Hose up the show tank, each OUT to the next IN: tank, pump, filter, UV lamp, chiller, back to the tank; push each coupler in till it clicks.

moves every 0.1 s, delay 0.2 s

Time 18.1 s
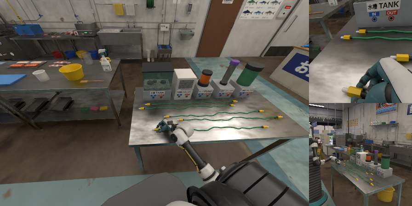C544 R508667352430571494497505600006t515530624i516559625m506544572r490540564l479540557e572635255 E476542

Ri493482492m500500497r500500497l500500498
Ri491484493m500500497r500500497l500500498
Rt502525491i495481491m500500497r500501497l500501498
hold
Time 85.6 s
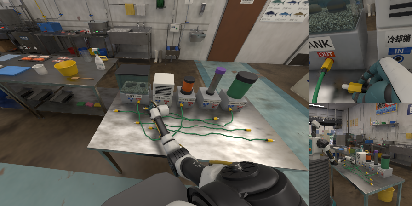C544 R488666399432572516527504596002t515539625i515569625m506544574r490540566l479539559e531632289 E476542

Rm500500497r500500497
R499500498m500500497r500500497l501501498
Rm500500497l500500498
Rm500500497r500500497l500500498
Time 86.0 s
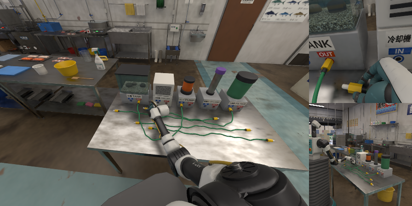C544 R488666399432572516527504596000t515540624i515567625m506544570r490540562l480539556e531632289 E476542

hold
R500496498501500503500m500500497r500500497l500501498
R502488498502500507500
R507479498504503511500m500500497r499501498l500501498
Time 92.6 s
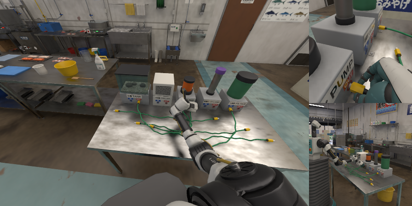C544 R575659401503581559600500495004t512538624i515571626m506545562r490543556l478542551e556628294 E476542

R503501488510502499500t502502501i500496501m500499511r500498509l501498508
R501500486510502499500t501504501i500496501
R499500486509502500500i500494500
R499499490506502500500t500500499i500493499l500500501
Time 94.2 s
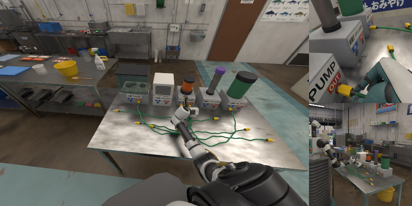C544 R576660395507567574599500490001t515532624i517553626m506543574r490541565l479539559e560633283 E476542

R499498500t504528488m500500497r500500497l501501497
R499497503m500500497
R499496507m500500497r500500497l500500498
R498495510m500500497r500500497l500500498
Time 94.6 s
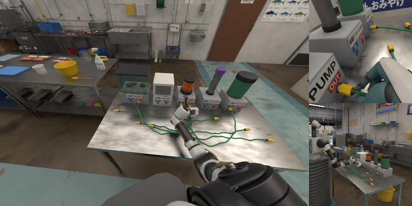C544 R576660395507567574599500490000t515535623i516555626m506543570r490540561l479540555e560633283 E476542

R498495513t504528488m500500497l500500498
R498495514m500500497r500501498l500501498
R498495514m500500497
Rm500501498r499501498l500501499
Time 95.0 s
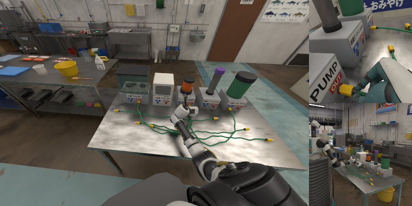C544 R576659397508568573599500489000t514536623i516555626m506544566r491540558l479540553e559632287 E476542

Rm500501498r499501499l500501499
hold
hold
R498496513r500501499
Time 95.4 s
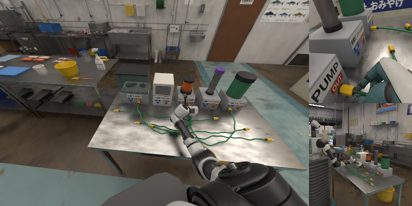C544 R576659398508568573599500489000t513536623i516555627m506545563r490542557l478541551e558632288 E476542

R499497513
R499496514
hold
R498496513
hold
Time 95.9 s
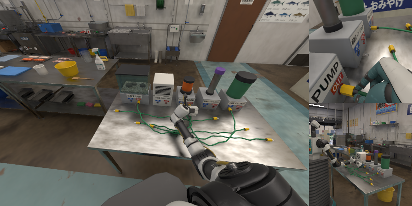C544 R577659399508568573599500489000t513536623i516556627m506545563r490543556l478541551e558631288 E476542

R497496512
hold
hold
R498497505501499500500t506526489i507467483
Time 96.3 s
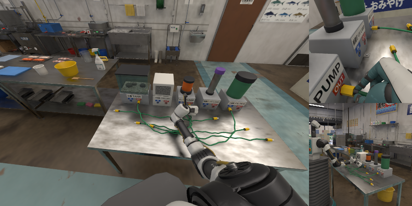C544 R577659399508568573599500489000t512537623i516556627m506545563r490543556l478541551e558631289 E476542

R499498499500500500500t505518494i504477490m500500502r500499502l500500501
R499498499t503501499i501497497m500499507r500498506l500499503
R498495498t503489502i499512499l501498507
R496486495t502486501i498514498m500499508
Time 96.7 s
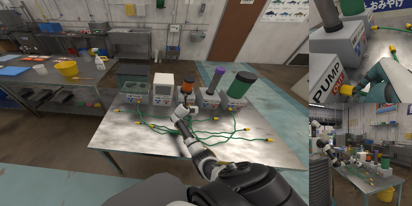C544 R577659397508569572599500489000t513537623i517556627m506544564r490542557l478541552e558631287 E476542

R492475489t501487502i498514499r500500502
R484469484500498500500t500494500i499506500r500500502l500500502
R474466482500496500500t500499500i500501500m500501502r500500502
R465469483501495500500r500500502
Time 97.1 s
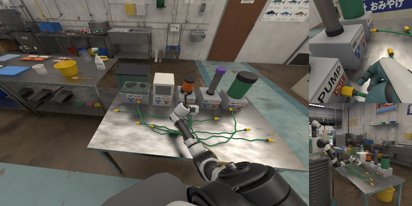C544 R575653394508568573599500489018t515523625i515571625m507543573r490541563l479539558e560632285 E476542

R459474485501496500500i500498500r500500502
R455479488500496500500r500500502
R453482491500496500500
R451486492501495500500
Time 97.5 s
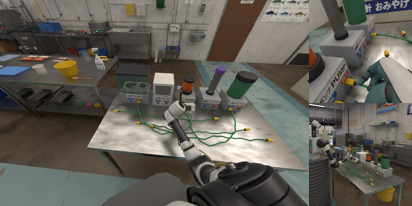C544 R560642388504568573600500495019t515523624i515571625m507544574r490540565l479539559e554635281 E476542

R452490494501495500500
R451494496501495500500
R452498499501495500500
R463506503501496500500
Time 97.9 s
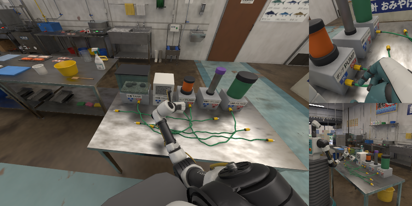C544 R541637386499568574600500502018t515523624i515570625m507544574r490540566l479539559e537637279 E476542

R476510507501497500500
R490508505500498500500
hold
hold
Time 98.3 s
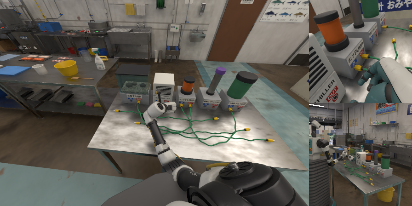C544 R528640387495567574600500506018t515523624i515570625m507544574r490540566l479539559e525636278 E476542

R499498499
hold
hold
B500499500
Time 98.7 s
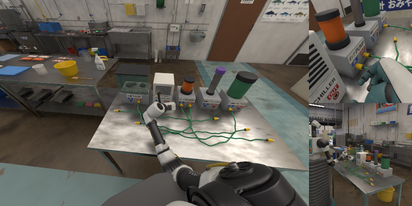C544 R527641388495567574600500507018t515523624i515570625m507544574r490540566l479539559e524636278 E476542

B498496499
B496491498
B493486496
B491482495
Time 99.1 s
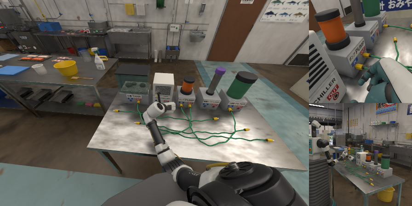C544 R528641388495567574600500507018t515523624i515570625m507544574r490540566l479539559e525635278 E476542

B489478494
B488474493
B486470492
B484467491
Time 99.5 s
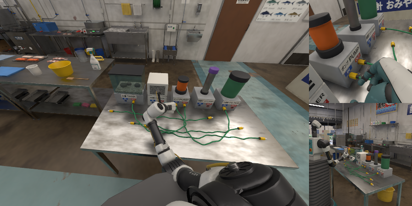C544 R528641388495567574600500507018t515523624i515570625m507544574r490540566l479539559e523636278 E476542

B483465491
B481462490
B480459489
B479458488
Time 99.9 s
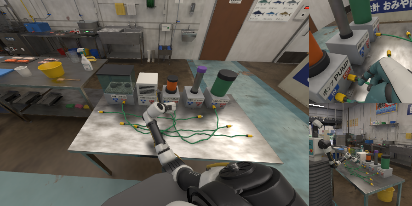C544 R528641388495567574600500507018t515523624i515570625m507544574r490540566l479539559e522636278 E476542

B479457488
B479456488
B478455488
B478455488
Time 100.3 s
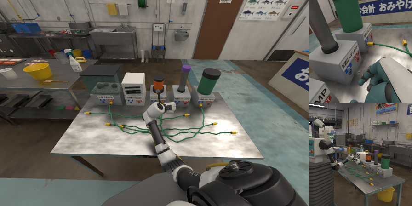C544 R527641388495567574600500507018t515523624i515570625m507544574r490540566l479539559e524636278 E476542

B479456489
B479457489
B480460489
B481461489
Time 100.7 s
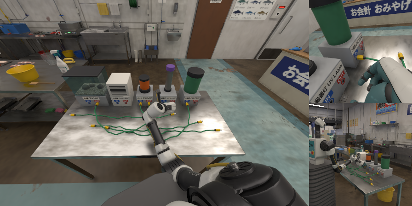C544 R527641388495567574600500507018t515523624i515570625m507544574r490540566l479539559e521635278 E476542

B483464490
B484467491
B486470492
B487473493
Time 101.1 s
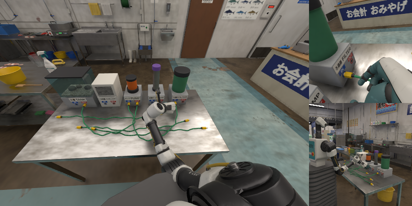C544 R527641388495567574600500507018t515523624i515570625m507544574r490540566l479539559e524635278 E476542

B489477494
B491481495
B493486497
B495490498
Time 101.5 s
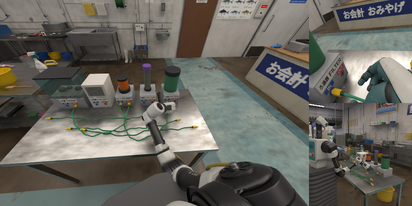C544 R527641388495567574600500507018t515523624i515570625m507544574r490540566l479539559e523635278 E476542

hold
hold
hold
hold
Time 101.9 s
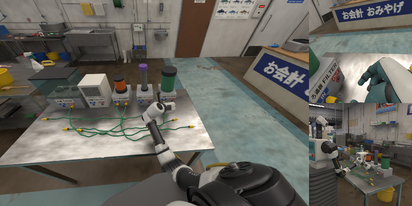C544 R526640388495567574600500507018t515523624i515570625m507544574r490540566l479539559e523635278 E476542

hold
hold
hold
hold
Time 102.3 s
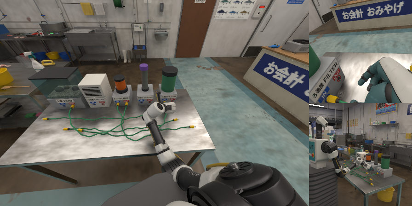C544 R527641388495567574600500507018t515523624i515570625m507544574r490540566l479539559e524635278 E476542

hold
R498506508
R498514516
R498517520
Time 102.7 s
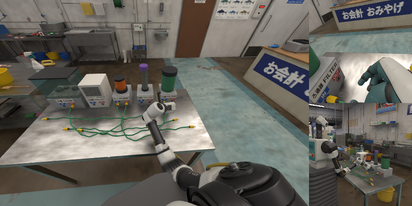C544 R527641388495567574600500507018t515523624i515570625m507544574r490540566l479539559e524636278 E476542

R497515518500499500500
R498508511
hold
hold
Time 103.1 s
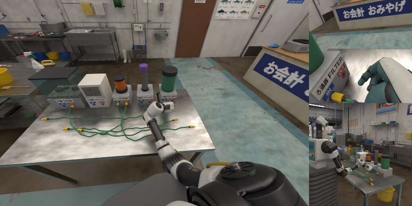C544 R526648396494567574600500508018t515523624i515570625m507544574r490540566l479539559e525633284 E476542

hold
hold
R499498499t500503500i500497500
Rt501513497i502488497m500500498r500500498l500500499
Rt501505499i501495499m499500500r500500499l500499500
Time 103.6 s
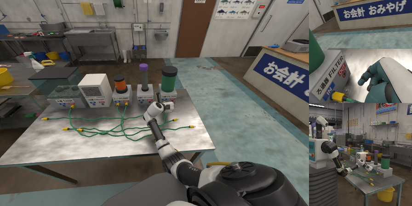C544 R526648396494567574600500508018t515523624i515570625m507544574r490540566l479539559e525633284 E476542

Rt501514497i502487497m500500498r500500498l500500498
Rt500501500i500500501m500500501r500500501l501500500
Rt499493502i498506502l501500501
R499504499i498510502
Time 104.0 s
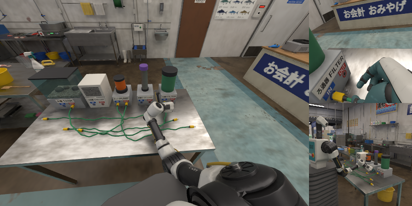C544 R526648396494567574600500508004t516533623i516561623m506544573r490540565l478539559e525633284 E476542

R499514502i499506501l500500501
R498522506t500498500
R498524511
R498520514t500507500i500496500
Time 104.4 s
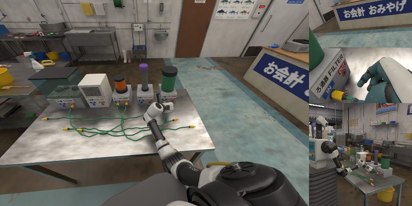C544 R526651397494567574600500508013t515527624i515567625m506544574r490540566l479539559e525633284 E476542

R498511517t500505500
R498503515t500505500i500495500
Rt500504500i500495500
R500498501t500504500i500495500
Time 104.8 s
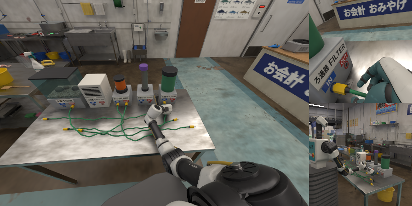C544 R525659403494567574600500508007t515531624i515564625m506544574r490540566l479539560e524630290 E476542

Rt500504500i501495500
Rt500504500i501495500
Rt500505500i501495500
Rt500505500i500499500
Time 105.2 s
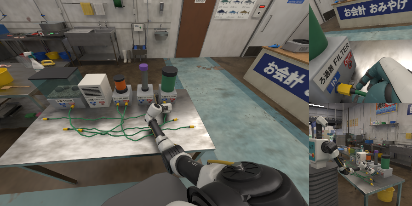C544 R525660405494567574600500508001t515535624i516558626m506544574r490540566l479539560e524630291 E476542

Rt500507499
Rt500508499
Rt501508498i501492498
R500499499t502518493i503480493m500500498r500500498l500500498
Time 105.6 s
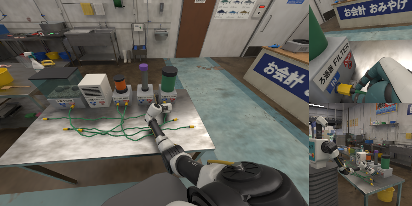C544 R525659405494567574600500508000t515537625i516559626m506544574r490540566l479539560e524630291 E476542

Rt504528487i506470486m500500497r500500497
R499498502t503525490i505474489m500500497l501500497
R498497506t502519493i503480492m500500497r500500497
R497496509t501513495i502486495m500500497r500500497l500500498
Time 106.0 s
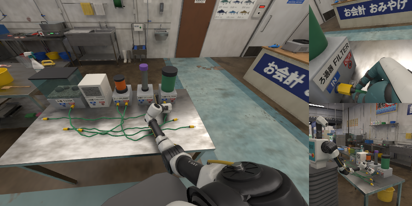C544 R525660405494567574600500508000t514539625i516558626m506544572r490540563l479539557e524630291 E476542

R496495511t502514495i503484495m500500497r500501498l500501498
R496494513t502515495i503483494
R496495513t503516495i503482494r500501499
R496495512t505517495i503480493
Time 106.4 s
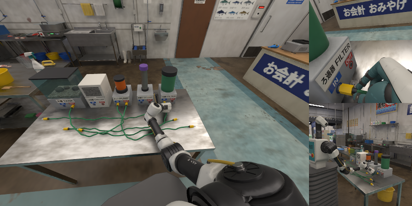C544 R525659407495568573600500507000t512539624i515559627m507544568r490541561l479540555e523628294 E476542

Rt507518494i504479492m500500499
Ri504477491l500500499
Rt509519493i504475490m500500499r500500499
Rt509520493i505474490m500500499
Rt509521492i504473489
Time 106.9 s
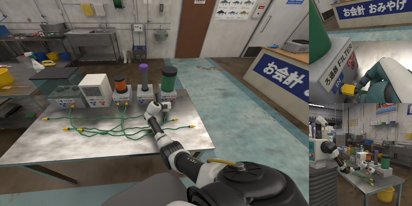C544 R524659408495568573600500507000t508541624i515560627m507544567r490541560l479540554e523627296 E476542

R495496511t509522491i503472488m500500499r499501499l500501499
R495496510t510523491m500500499
R495496511t511524490i506470487m500500498r500501499
R495496512t511525490i506469486r500500499l500500499
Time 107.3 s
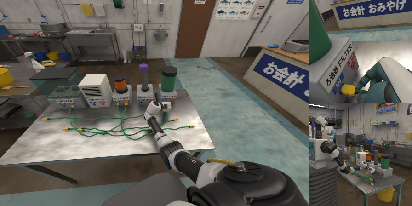C544 R524658408496568573600500506000t507542623i515560627m507544566r490542559l478541553e522627296 E476542

R494496512t511526489i506468485
R494496513
Rt511527488i506466484m500500499r500501499
Rt512528487i507465483r500501498l500501499
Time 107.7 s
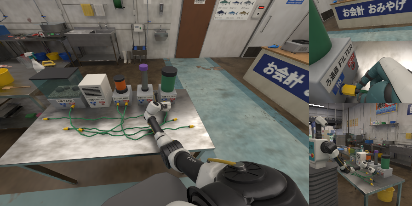C544 R524658409496568573600499506000t507542623i515560627m507544565r490542558l478541552e522626297 E476542

hold
Rt511529487m500501499
hold
R497498506t511525489i506469485r500500501
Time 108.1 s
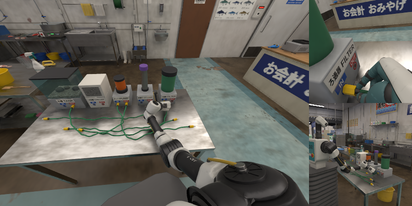C544 R524658409496568573600499506000t507542623i515560627m507544564r490543556l478542551e522626297 E476542

R498498500501499500500t509507497i503485494m500498503r500498503l501498502
R499498497500500500500t508487501i500505498m500497506r500499505l501498506
R499497497t508480501i499512498m500499510r500498507l501498507
R499491494t507479501i499514499r500499506
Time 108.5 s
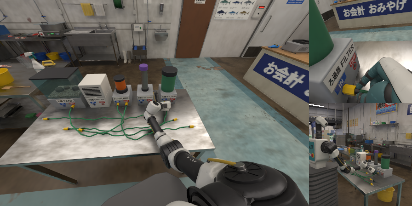C544 R524658408496568573600499506000t508541623i516560627m507544565r490541558l478541553e522627295 E476542

R502482488499499499500t501488500i499510500r500499504l500499503
R505477484497496496500t500497500i500503500r500500502
R506479485493492492500i500499500
R507484486489490489500
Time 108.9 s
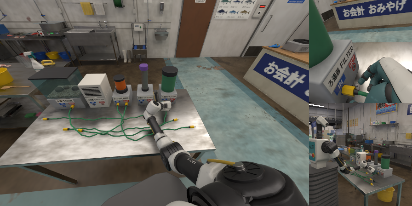C544 R524655405496569573600499507023t516520624i515573625m507544574r490540565l479539559e523628292 E476542

R508486487488489488500
R509489486488489488500
R509489485489488488500
R510490485489488489500
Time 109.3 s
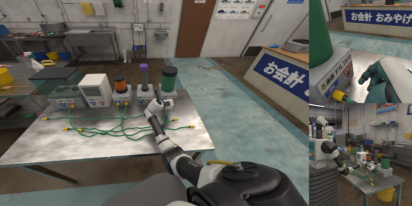C544 R527649400497578563597488520022t515521624i515573625m507544574r490540566l478539559e525631289 E476542

R510491484488488489500
R511493484488489488500
R511494484489489488500
R512495485489489488500
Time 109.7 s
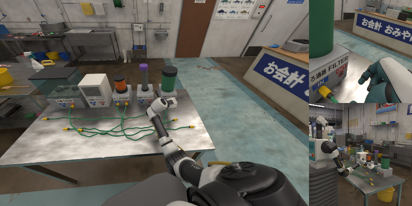C544 R532646393501588547588477541022t515521624i515572625m507544574r490540566l478539559e530633285 E476542

R512495484488488488500
R512496484488488488500
R512497483488488488500
R512498484488489489500
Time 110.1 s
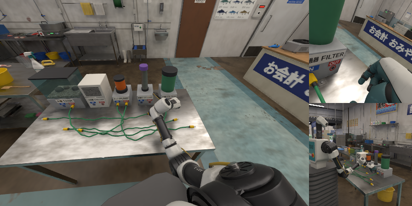C544 R537645387509593535578472556022t515521624i515572625m507544574r490540566l478539559e533635283 E476542

R512498484489489489500
R513499484489489488500
R512500484488489488500
R512500484488489488500
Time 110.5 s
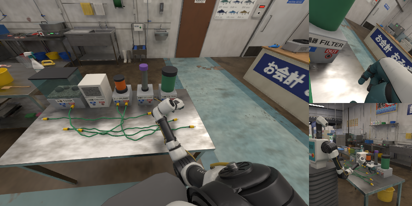C544 R543644380521596520560471575022t515521624i515572625m507544574r490540566l478539559e539636280 E476542

R512501484488488489500
R512502484489488489500
R512502484489489489500
R512503484488489488500
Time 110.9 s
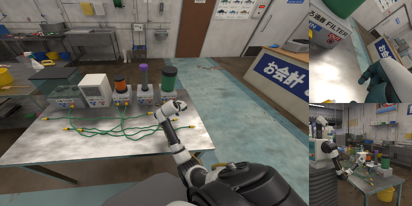C544 R548645374533594510545476586022t515521624i515572625m507544574r490540566l478539559e543637278 E476542

R511503485488489488500
R511504486488488488500
R511504486489488489500
R510505486489489489500
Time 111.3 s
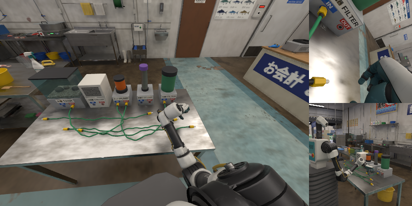C544 R554647367549587500524486596022t515521624i515572625m507544574r490540566l478539559e548638273 E476542

R510506486489489488500
R509507487488489488500
R509508488488488488500
R507508489488489489500
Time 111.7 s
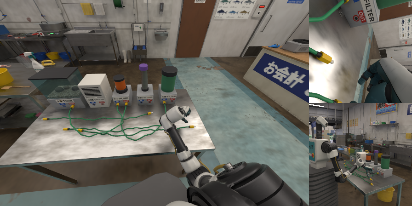C544 R559649362561579496509498600022t515521624i515572625m507544574r490540566l478539559e551639270 E476542

R506509490488489489500
R504510492490490490500
R503511494493492492500
R502508496496495495500
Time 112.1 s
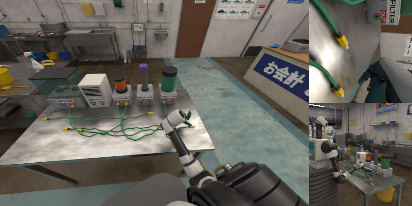C544 R563653358573568494494515599022t515521624i515572625m507544574r490540566l478539559e553639266 E476542

R500504498498498498500
hold
hold
hold
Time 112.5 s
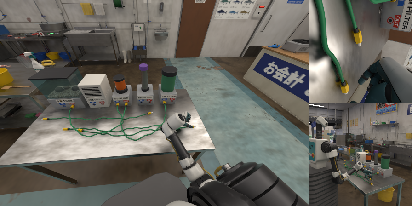C544 R564656356579561496487523597022t515521624i515572625m507544574r490540566l478539559e553640264 E476542

R504504501500501501500
R509512503500502501500
R511519503500503501500
R509521502t500504500i500496500
